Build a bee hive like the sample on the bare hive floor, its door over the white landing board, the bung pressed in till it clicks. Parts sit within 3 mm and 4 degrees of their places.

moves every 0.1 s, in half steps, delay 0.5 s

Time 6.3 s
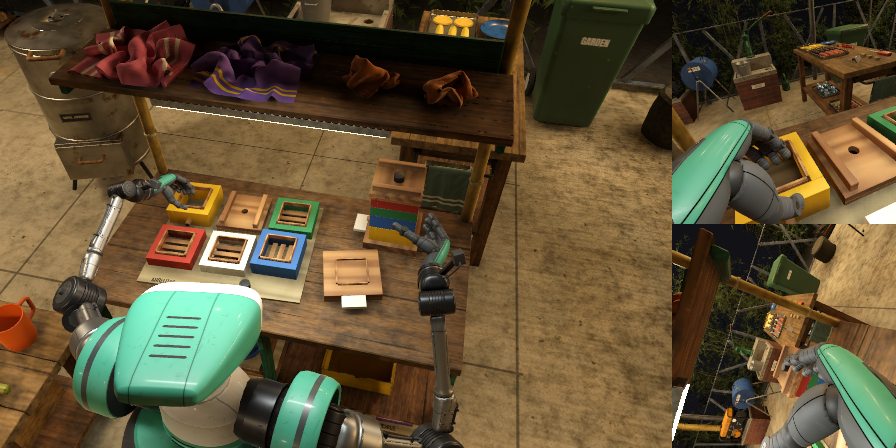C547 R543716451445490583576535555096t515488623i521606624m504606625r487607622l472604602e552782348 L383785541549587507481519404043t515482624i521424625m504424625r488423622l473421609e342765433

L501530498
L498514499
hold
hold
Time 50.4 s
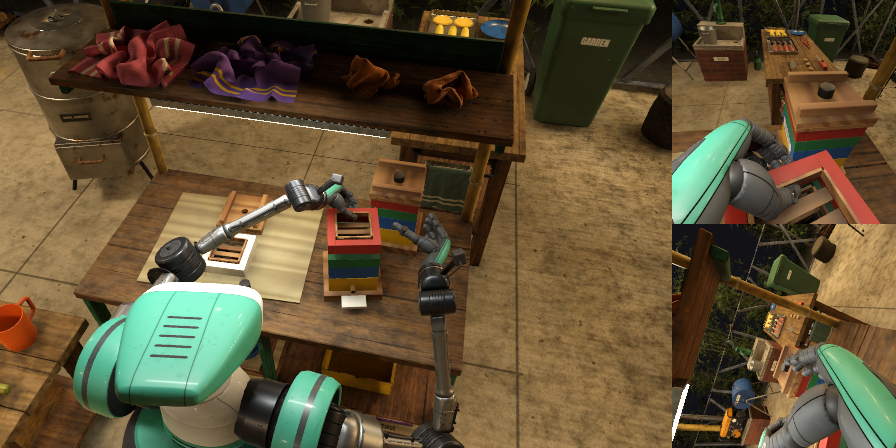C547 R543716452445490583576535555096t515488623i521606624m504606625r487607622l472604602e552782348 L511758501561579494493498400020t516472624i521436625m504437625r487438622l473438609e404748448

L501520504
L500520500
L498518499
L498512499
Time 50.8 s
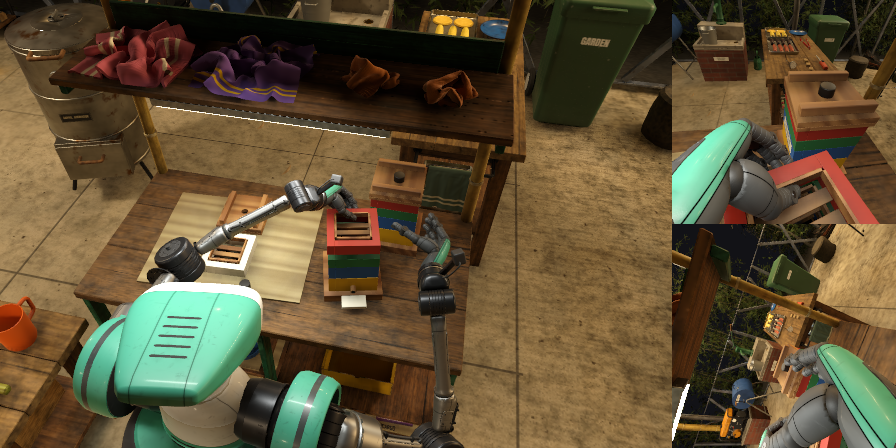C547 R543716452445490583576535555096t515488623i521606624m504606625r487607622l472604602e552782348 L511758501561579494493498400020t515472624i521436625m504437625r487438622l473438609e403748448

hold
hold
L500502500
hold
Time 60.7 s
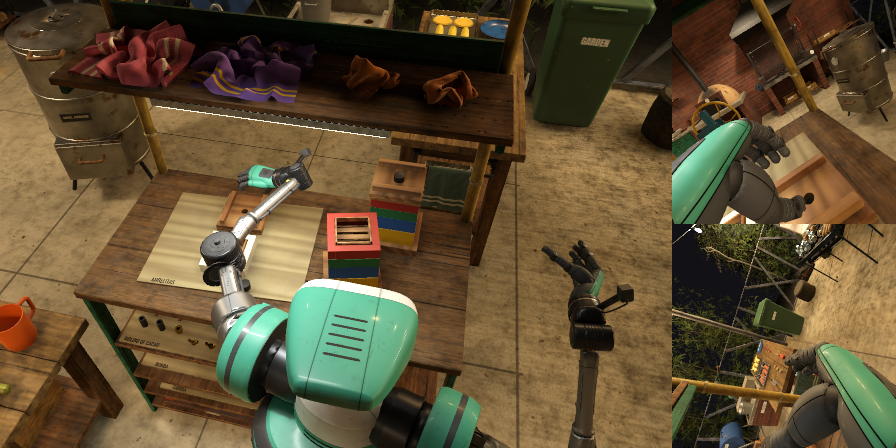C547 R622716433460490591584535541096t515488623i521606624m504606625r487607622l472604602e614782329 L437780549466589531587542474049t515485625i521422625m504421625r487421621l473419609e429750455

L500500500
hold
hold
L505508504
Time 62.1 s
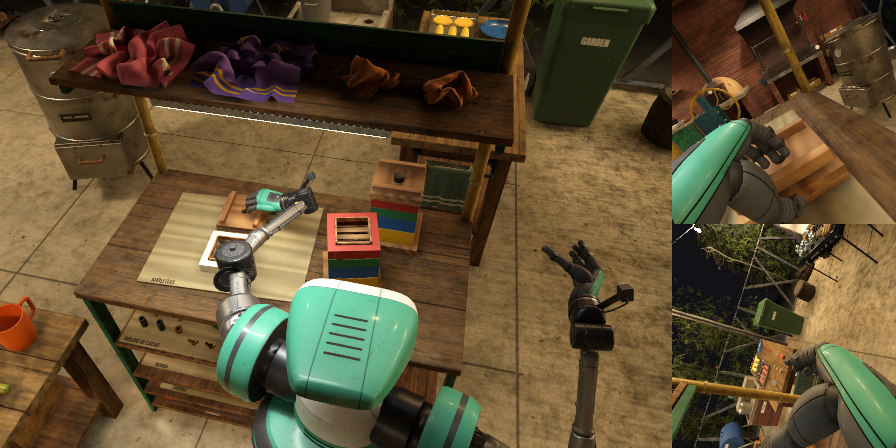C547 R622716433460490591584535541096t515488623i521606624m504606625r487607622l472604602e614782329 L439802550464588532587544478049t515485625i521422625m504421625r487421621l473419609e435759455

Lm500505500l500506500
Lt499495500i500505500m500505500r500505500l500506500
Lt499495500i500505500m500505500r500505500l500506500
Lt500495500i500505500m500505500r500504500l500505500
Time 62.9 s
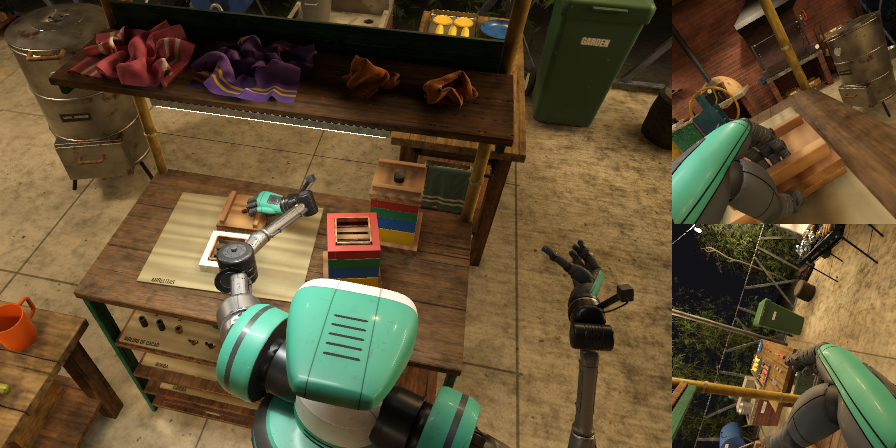C547 R622716433460490591584535541096t515488623i521606624m504606625r487607622l472604602e614782329 L439804550464588532587544478034t515477625i521429625m504429625r487429621l473428609e436760455

Lt501487498i500506499m500502499r500504500l500499500
Lt502475494i500512497m500504498l500501500
L500498500t503469490i500515496m500506497
L498490499m500507497r501505499
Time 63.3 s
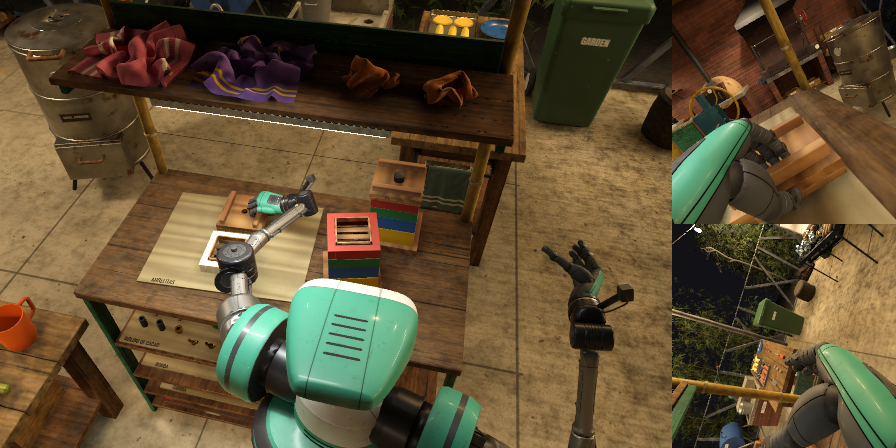C547 R622716433460490591584535541096t515488623i521606624m504606625r487607622l472604602e614782329 L439804550464588532587544478030t515477624i521430625m504434626r487434621l472434609e436760455

L498476499t502472490i500516495m500508497
L500456500l501502500
L503442499t500473490i500517495m501508497
L501444498e490474503
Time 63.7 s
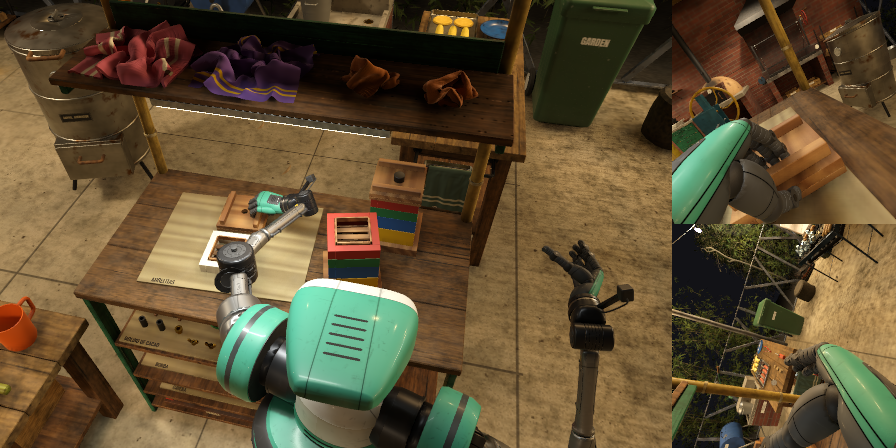C547 R622716433460490591584535541096t515488623i521606624m504606625r487607622l472604602e614782329 L439804550464588532587544478026t515474624i521432625m504434625r487436622l472434609e436760455

L500460500
L500480500
hold
hold
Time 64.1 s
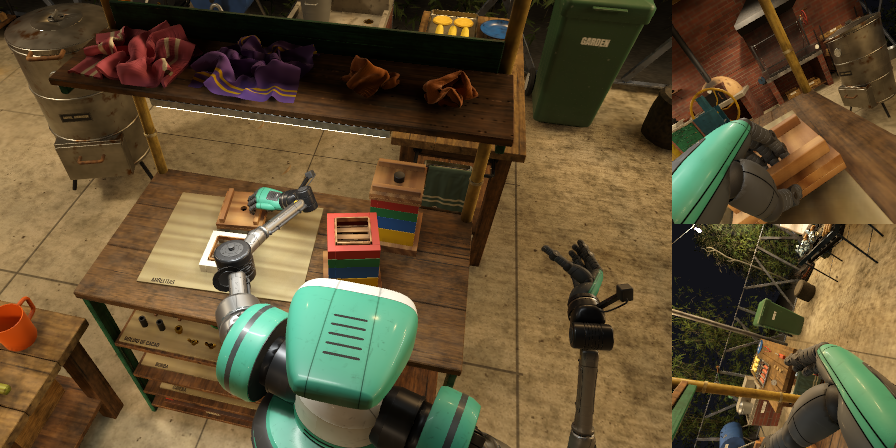C547 R622716433460490591584535541096t515488623i521606624m504606625r487607622l472604602e614782329 L439799550465588532587543478025t517473624i521432625m504435625r488437622l473435609e435758455

L501496498501502503500
hold
L501498498499500502500t499473490r500505498l500502500
hold
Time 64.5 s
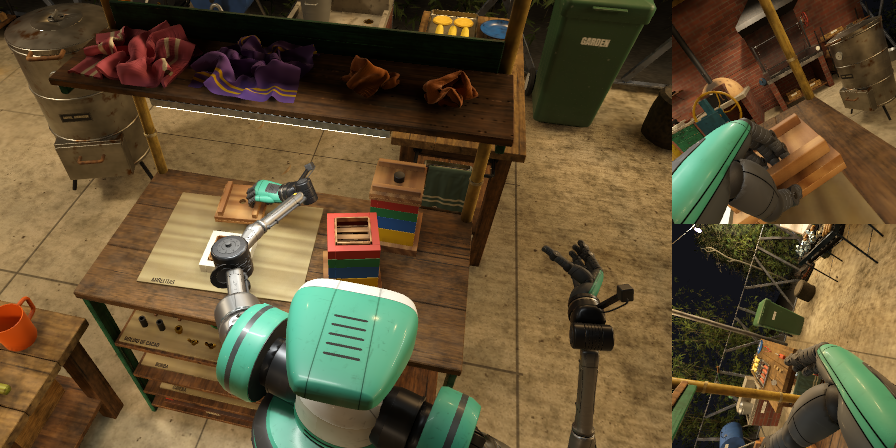C547 R622716433460490591584535541096t515488623i521606624m504606625r487607622l472604602e614782329 L439792550465588532588543478025t517473624i521432625m504435625r488437622l473436609e433755456

L500498500
hold
L501492498502504501500
L501486498502508501500t498472490m500507497r500504499l501501499
L499478497499514502500
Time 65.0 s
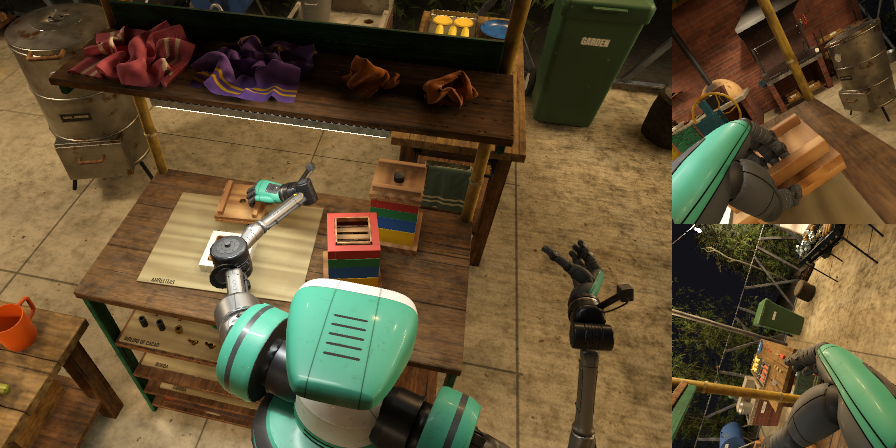C547 R622716433460490591584535541096t515488623i521606624m504606625r487607622l472604602e614782329 L439792550464588532587544478025t517473624i521432625m504435625r488437622l473436609e433755456

L499468496499522502500
L503458492500532500500
L507450488500538500500
L508448484500540500500
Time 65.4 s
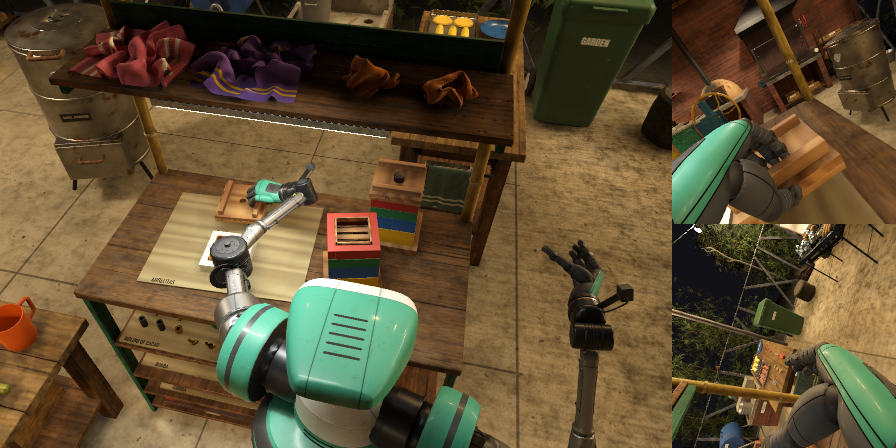C547 R622716433460490591584535541096t515488623i521606624m504606625r487607622l472604602e614782329 L440792550465588533587544476025t517473624i521432625m504435625r488438621l472437609e433755456

L511448481500540500500
L514452480500540500500
L516452478500540500500t497472490l501500500
L518456475500542500500
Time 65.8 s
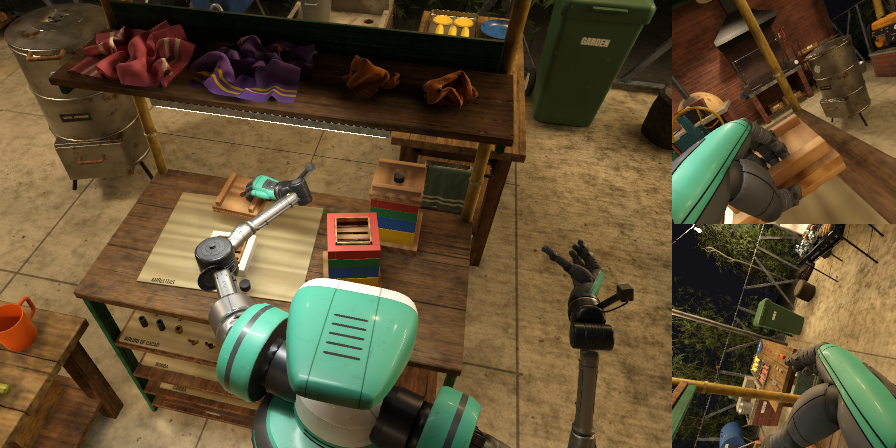C547 R622716433460490591584535541096t515488623i521606624m504606625r487607622l472604602e614782329 L440785549471588538581544462025t516474624i521432625m504435625r487437621l473436609e424752453

L518456473502542501500
L519458471502540501500
L521460471500540500500
L521462471500540500500
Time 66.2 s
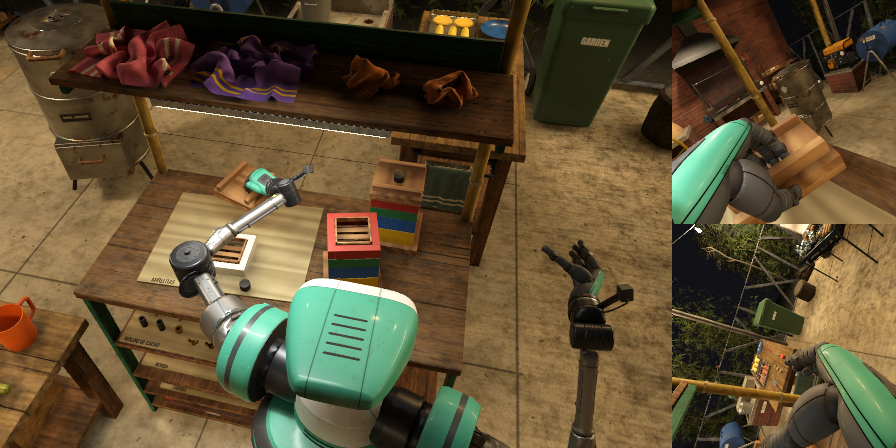C547 R622716433460490591584535541096t515488623i521606624m504606625r487607622l472604602e614782329 L443776546483588544568543440025t516474624i521432625m504435625r487437621l473436609e412749446

L522464470500540500500
L524464468500540500500
L524464468500540500500
L524466468502542501500
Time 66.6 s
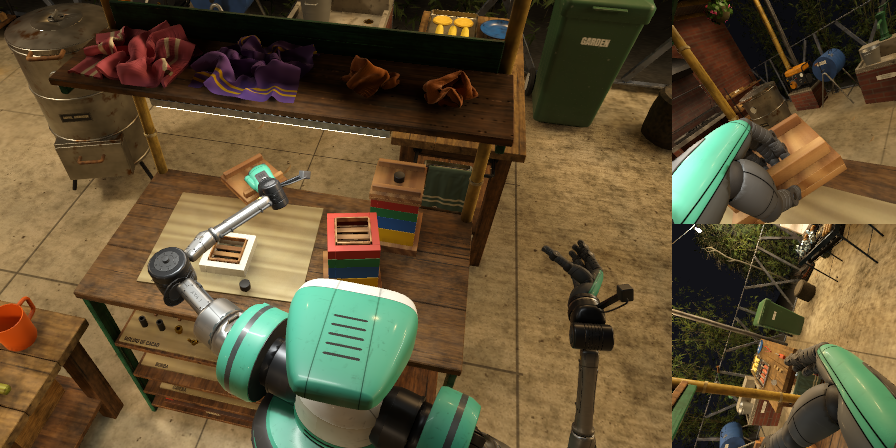C547 R622716433460490591584535541096t515488623i521606624m504606625r487607622l472604602e614782329 L447768540495588547548543424025t515474624i521432625m504435625r487437622l473435609e402745438

L525468467502542501500r501506498l500501500
L527470467503540499500
L527470467501540498500
L527470467500540500500
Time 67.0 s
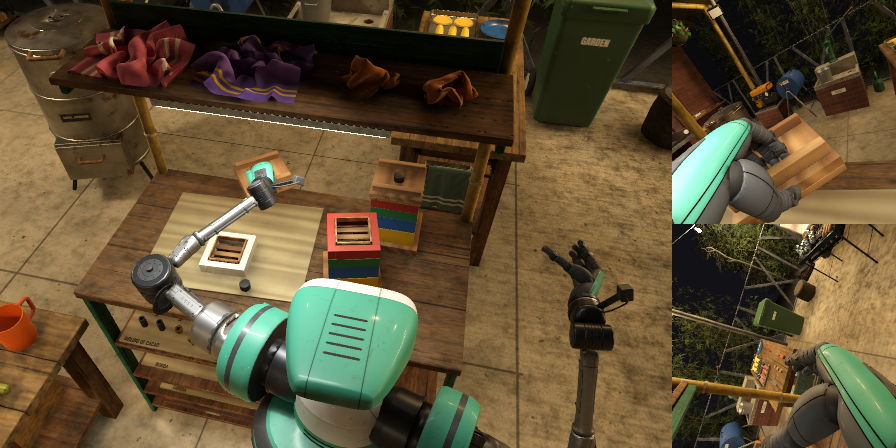C547 R622716433460490591584535541096t515488623i521606624m504606625r487607622l472604602e614782329 L452762534508589546525542413025t515474624i521432625m504435625r487437622l473435609e395742430

L527472467500540500500
L527476467502540501500
L527476467503540499500
L528476465500540500500
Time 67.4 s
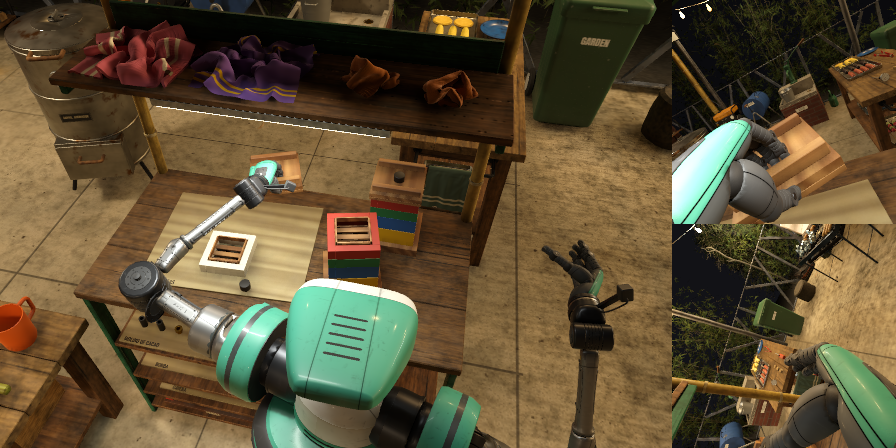C547 R622716433460490591584535541096t515488623i521606624m504606625r487607622l472604602e614782329 L458756528521589542499543410025t515474624i521432625m504435625r488437622l473435609e391740424

L528476465500540500500
L530478464500542500500
L532480465502542501500
L532482465502540501500
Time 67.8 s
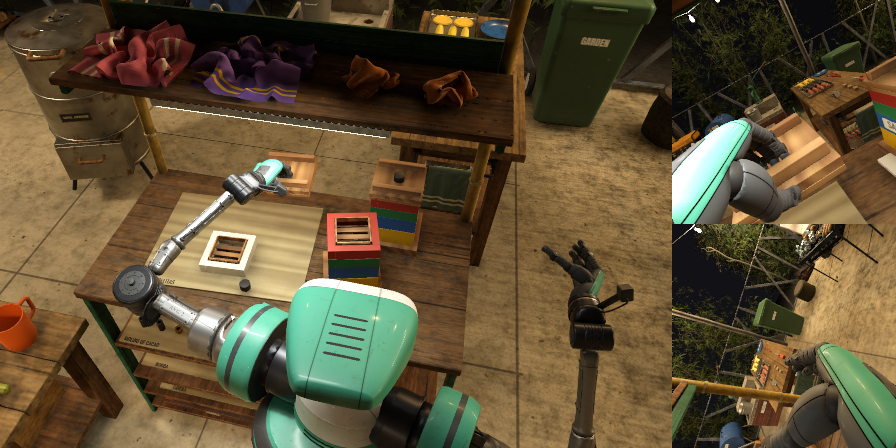C547 R622716433460490591584535541096t515488623i521606624m504606625r487607622l472604602e614782329 L464752521531589534474542413025t515474624i521432625m504435625r488437622l473435609e389739420

L531482467503540499500
L532484465501540498500
L532486465500540500500
L533488463500540500500
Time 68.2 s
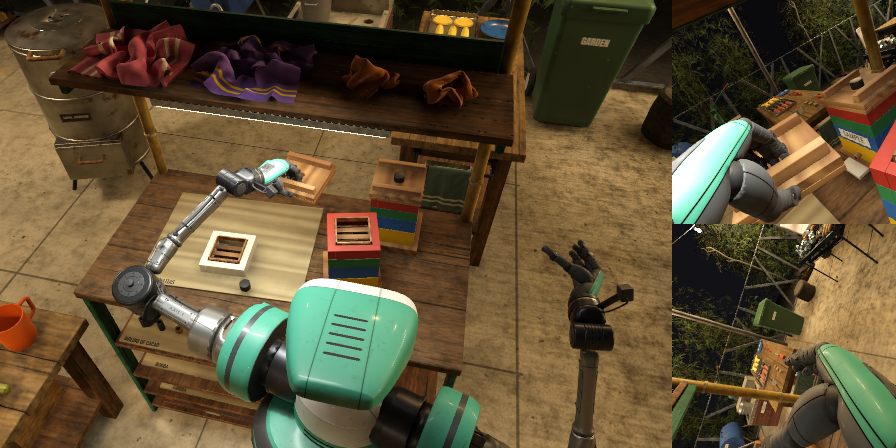C547 R622716433460490591584535541096t515488623i521606624m504606625r487607622l472604602e614782329 L470748513539589523450541424025t515474624i521432625m504435625r488437622l473435609e389739420

L532488465502542501500
L533490463500542500500
L535492464501540498500
L535496464501540498500t498473491m501506498
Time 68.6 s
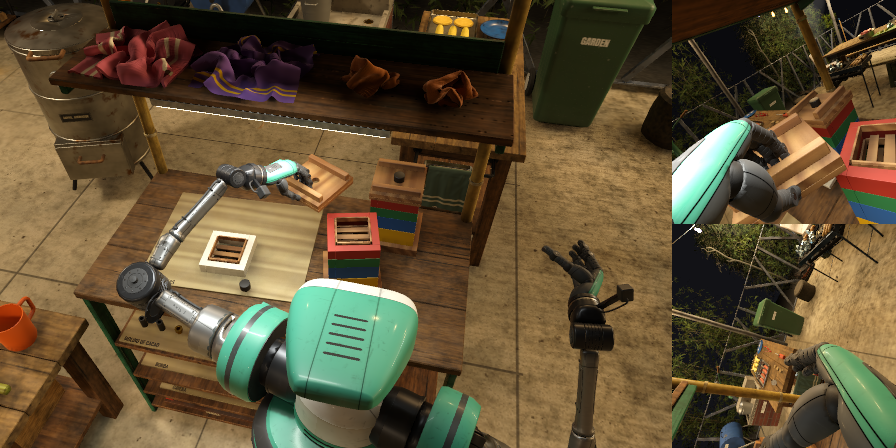C547 R622716433460490591584535541096t515488623i521606624m504606625r487607622l472604602e614782329 L478744505544589510429541443025t515474624i521432625m504435625r488437622l473435609e391739424

L535498464502540501500e523500532
L535502464500540500500e523496530
L534506466501540498500
L531516469501538498500
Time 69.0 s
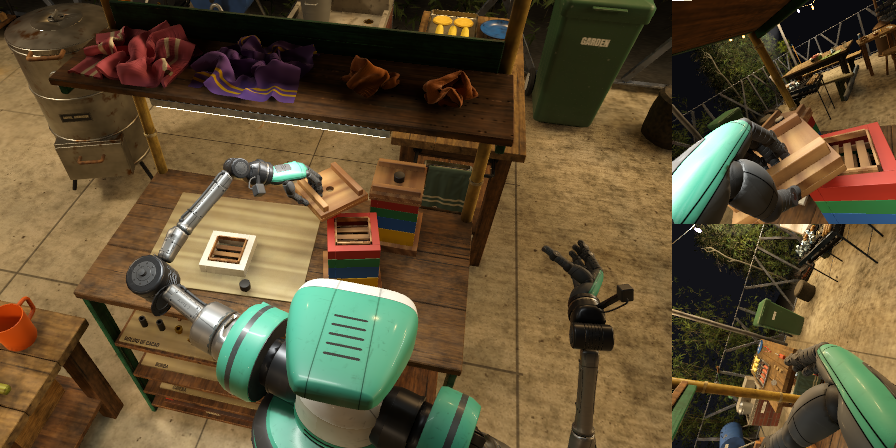C547 R622716433460490591584535541096t515488623i521606624m504606625r487607622l472604602e614782329 L483743498544590498416540463025t515474624i521432625m504435625r488437622l473435609e394740429

L523524477500536500500
L516524485500530500500
L509520493500520500500
L503512497501510498500
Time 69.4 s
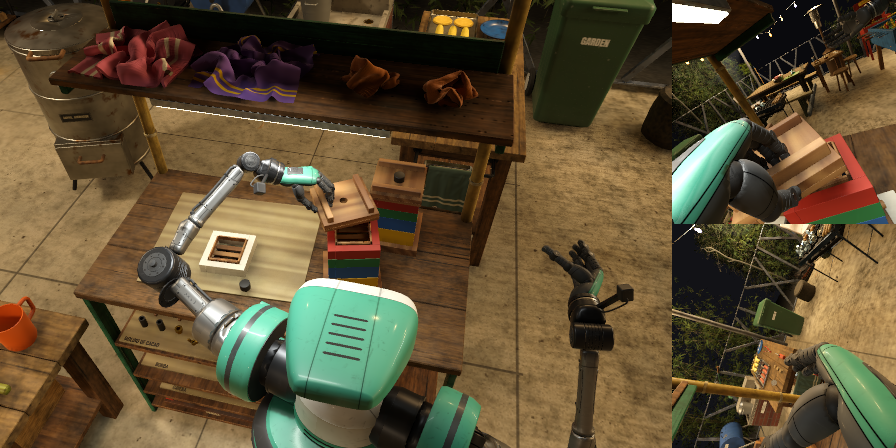C547 R622716433460490591584535541096t515488623i521606624m504606625r487607622l472604602e614782329 L491744490541590485409540491025t515474624i521433625m505435625r488437622l473435609e400740436

hold
hold
L498496499501500498500
Li499514496
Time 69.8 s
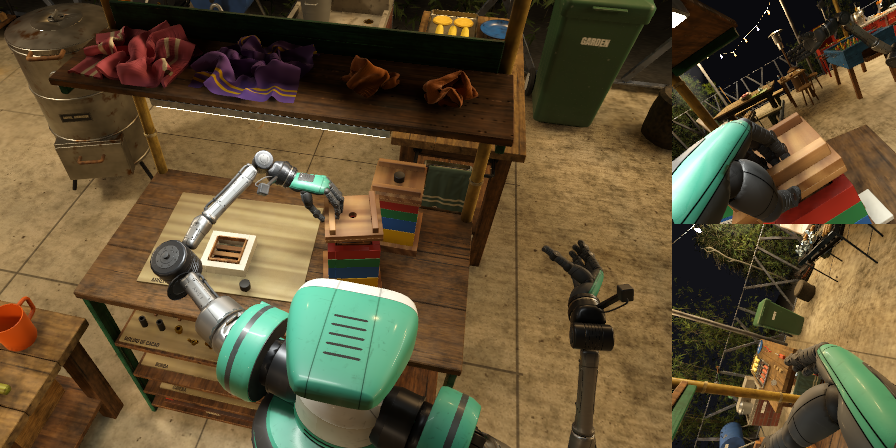C547 R622716433460490591584535541096t515488623i521606624m504606625r487607622l472604602e614782329 L495749486537590477409540510025t515474624i521433625m505435625r488437622l473435609e405741441

hold
hold
L501504498500498500500
L501508496499496504500
L500514494500494506500
